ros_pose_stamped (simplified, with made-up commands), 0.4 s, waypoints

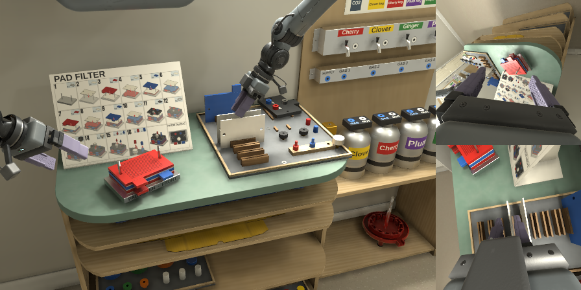R 242 -278 145, -8 56 -83, 99 16 1, 27. L -138 175 244, 41 -54 -73, 35 84 -43, 94. Base. Camera -954 -77 735, 85 -9 -51, -12 -99 -1
right_pose: {position: {x: 0.2419, y: -0.2779, z: 0.1446}, orientation: {x: -0.619, y: -0.728, z: -0.195, w: 0.221}}
right_gripper: {position: 0.0265}
left_pose: {position: {x: -0.1384, y: 0.1752, z: 0.2436}, orientation: {x: 0.115, y: 0.923, z: -0.263, w: 0.255}}
left_gripper: {position: 0.0940}
base: {forward: 0.0000, left: 0.0000, turn_left: 0.000}

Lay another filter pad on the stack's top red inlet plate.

right_pose: {position: {x: 0.2453, y: -0.2813, z: 0.1427}, orientation: {x: -0.620, y: -0.728, z: -0.191, w: 0.221}}
left_pose: {position: {x: -0.1385, y: 0.1752, z: 0.2436}, orientation: {x: 0.115, y: 0.923, z: -0.263, w: 0.255}}
base: {forward: -0.0002, left: 0.0001, turn_left: 0.000}
